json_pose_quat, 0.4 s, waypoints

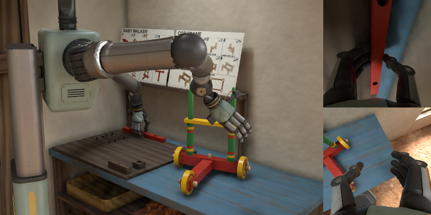R 605 -264 303, 64 -2 -77, 6 -100 7, 65, tips 0 -42 145, 23 41 147, 0 41 147, -23 41 147. L 568 687 40, 23 11 -97, 88 40 26, 24, tips 0 21 144, 23 -21 146, 0 -21 146, -23 -21 146. Base. Camera -179 -1492 731, 36 91 -23, 93 -37 0
{"right": {"position": [0.605, -0.264, 0.303], "rotation": [0.025, 0.939, 0.042, 0.340], "gripper": 0.065, "thumb": [0.000, -0.042, 0.145], "index": [0.023, 0.041, 0.147], "middle": [0.000, 0.041, 0.147], "ring": [-0.023, 0.041, 0.147]}, "left": {"position": [0.568, 0.687, 0.040], "rotation": [0.067, 0.537, 0.833, 0.110], "gripper": 0.024, "thumb": [0.000, 0.021, 0.144], "index": [0.023, -0.021, 0.146], "middle": [0.000, -0.021, 0.146], "ring": [-0.023, -0.021, 0.146]}, "base": [0.000, 0.000, 0.000]}

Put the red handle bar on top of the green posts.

{"right": {"position": [0.606, -0.264, 0.303], "rotation": [0.022, 0.941, 0.043, 0.336], "gripper": 0.066, "thumb": [0.000, -0.043, 0.145], "ring": [-0.023, 0.040, 0.147]}, "left": {"position": [0.568, 0.687, 0.041], "gripper": 0.009, "thumb": [0.000, -0.002, 0.134], "index": [0.023, -0.007, 0.142], "middle": [0.000, -0.008, 0.142], "ring": [-0.023, -0.008, 0.142]}, "base": [0.000, 0.000, 0.001]}
